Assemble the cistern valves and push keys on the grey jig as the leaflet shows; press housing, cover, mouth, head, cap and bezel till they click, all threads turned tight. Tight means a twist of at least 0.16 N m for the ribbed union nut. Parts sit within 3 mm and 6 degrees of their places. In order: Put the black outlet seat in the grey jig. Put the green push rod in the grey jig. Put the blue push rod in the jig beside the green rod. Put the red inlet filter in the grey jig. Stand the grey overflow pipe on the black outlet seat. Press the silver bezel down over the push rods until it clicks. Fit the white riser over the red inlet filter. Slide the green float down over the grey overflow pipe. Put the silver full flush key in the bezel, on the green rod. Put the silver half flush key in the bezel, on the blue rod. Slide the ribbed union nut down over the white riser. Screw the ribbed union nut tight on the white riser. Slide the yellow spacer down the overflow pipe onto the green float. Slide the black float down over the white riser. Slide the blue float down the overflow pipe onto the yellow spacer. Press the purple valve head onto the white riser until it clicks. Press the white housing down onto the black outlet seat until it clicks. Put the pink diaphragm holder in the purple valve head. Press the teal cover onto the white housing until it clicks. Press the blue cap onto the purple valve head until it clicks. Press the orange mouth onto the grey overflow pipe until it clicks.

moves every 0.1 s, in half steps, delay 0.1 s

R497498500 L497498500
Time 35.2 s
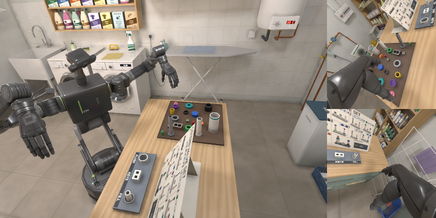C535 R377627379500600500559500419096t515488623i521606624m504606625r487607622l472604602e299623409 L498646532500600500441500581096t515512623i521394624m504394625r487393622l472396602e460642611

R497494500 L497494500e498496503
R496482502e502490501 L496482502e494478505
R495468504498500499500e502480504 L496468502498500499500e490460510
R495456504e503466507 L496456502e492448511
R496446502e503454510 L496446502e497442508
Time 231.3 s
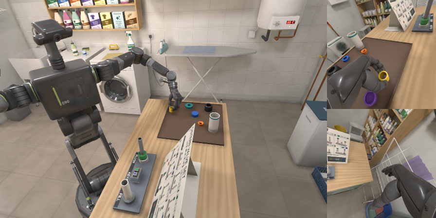C535 R383585329500600500559500419096t515488623i521606624m504606625r487607622l472604602e307583365 L501684514470593478441500581025t515473624i524433626m506434625r490460564l479460558e442608581

L463442410t501486497i499509498m500507498r500500497
L461442406t501484496m500508497r500500497l500500498
L461444406i498509497r500500497l500500498
L461444406t501483495l500500498
L461446406r500499497l500499498
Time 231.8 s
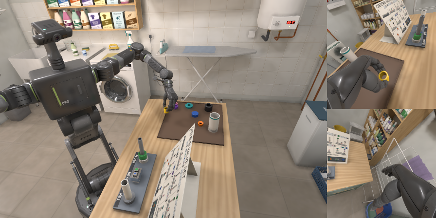C535 R383585329500600500559500419096t515488623i521606624m504606625r487607622l472604602e307583365 L492670492470593479442500581024t515474624i524434625m506435625r490460560l479460554e447601578

L460444405
L461446406e541500470
L461446406i499509498r500499499l500499498e545512468
L461448406
L460446405
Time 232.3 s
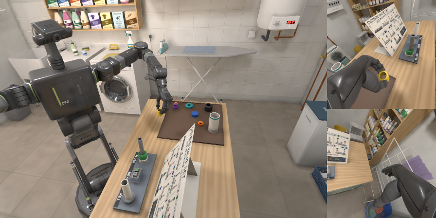C535 R383585329500600500559500419096t515488623i521606624m504606625r487607622l472604602e307583365 L483657468470593479442500581024t515473624i524434625m506434625r490459557l478459552e458601570

L460448405r499499499
L460450405
L460452405
L459456402
L458464401
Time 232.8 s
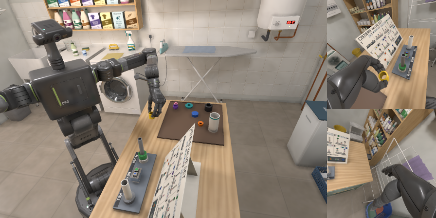C535 R383585329500600500559500419096t515488623i521606624m504606625r487607622l472604602e307583365 L473645445470593479442500581024t515473624i524434625m506434625r490458556l478459551e475608551

L457474398
L458492401e543518388
L460514405
L466532424
L474540450
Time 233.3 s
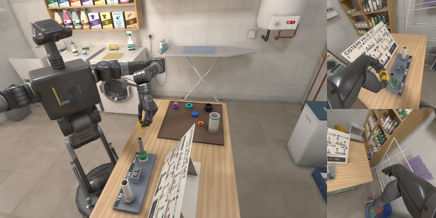C535 R383585329500600500559500419096t515488623i521606624m504606625r487607622l472604602e307582365 L463643419470593479442499581024t515473624i524434625m506434625r490458556l478459551e485614524

L486534475
hold
hold
hold
hold
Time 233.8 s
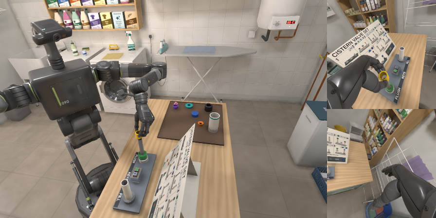C535 R383585329500600500559500419096t515488623i521606624m504606625r487607622l472604602e307582365 L461649414470593479441500581024t515473624i524434625m506434625r490458556l478459551e485616520

hold
hold
L498498503
hold
L499498504
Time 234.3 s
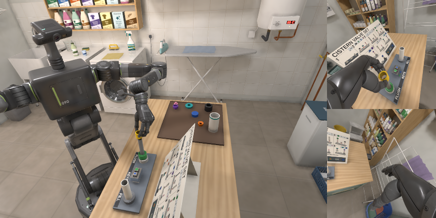C535 R383585329500600500559500419096t515488623i521606624m504606625r487607622l472604602e307582365 L461649415470593479441500581024t515473624i524434625m506434625r490458556l478459551e485616520

hold
hold
L497498500
L496500502
L496506502501500496500
L496514502503500492500
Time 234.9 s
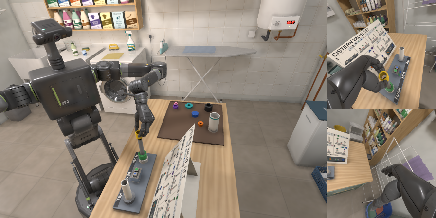C535 R383585329500600500559500419096t515488623i521606624m504606625r487607622l472604602e307582365 L461649415471593479441500581024t515473624i524434625m506434625r490458556l478459551e485616520

L496520502503500492500
L496526502
L498540503
L499554502
L499564502
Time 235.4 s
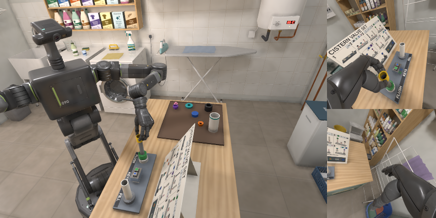C535 R383585329500600500559500419096t515488623i521606624m504606625r487607622l472604602e307582365 L461658415474594480442501581024t515473624i524434625m506434625r490458556l478459551e485619520

L499564502
L499564502t502484496i498510497m499507498r500499500
L499564502e497518500
L498556503
L498542503
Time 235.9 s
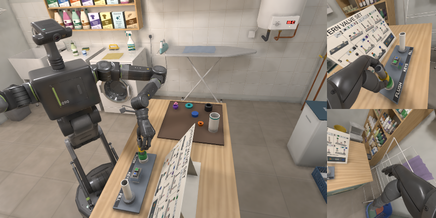C535 R383586329500600500559500419096t515488623i521606624m504606625r487607622l472604602e307583365 L461675415474594480441501581024t516474624i523434625m505435625r490457556l478459551e484625520

L497522500
L497508500
hold
hold
Lt500492498i500505499m500503499
Lt500501500i500501500m500501500
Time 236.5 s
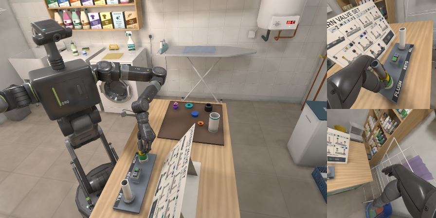C535 R383585329500600500559500419096t515488623i521606624m504606625r487607622l472604602e307583365 L461678415474594480441501581024t516474624i524434625m505435625r490457556l478459551e483626520

Li500499500m500499500
L500496503t500501500i499498500m500498500
L503480507500498500500t500501500i500497500m500497500
L510464514500496500500t500502500i500497500m500497500
L534464539500490500500t500508500i500492500m500491500r500501502l500501503
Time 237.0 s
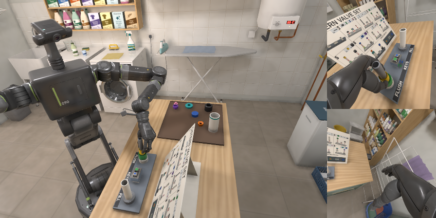C535 R383585329500600500559500419096t515488623i521606624m504606625r487607622l472604602e307583365 L462675416474594480440501580030t516476624i524430625m505432625r490457556l478459551e483625522

L561474563502486501500t500513500i500487500m500486500r500502506
L578484580502484501500t500516500i500484500m501483500r500501505l501502506
L578488583501484498500l500501504
L580492584501484498500r500500502l500500502
L577492582500484500500r500500502l500500502
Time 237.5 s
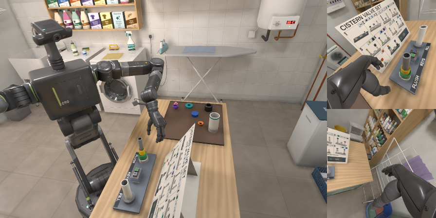C535 R383585329500600500559500419096t515488623i521606624m504606625r487607622l472604602e307583365 L479671434477595477430500572066t516494625i524413626m506413625r490459562l478460557e479616541

L578492583500484500500t499501500r500500502
L578492583501484498500r500500502
L578494583503484500500r500500502l501500502
L580494581502484501500
L578492580500482500500r500501501
